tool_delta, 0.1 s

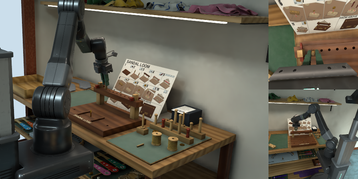R -136 458 1788, 17 97 20, 68 3 -74, 14. Base. Camera 626, 1 26 96, 100 -5 0

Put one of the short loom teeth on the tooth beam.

R498500506500500500486
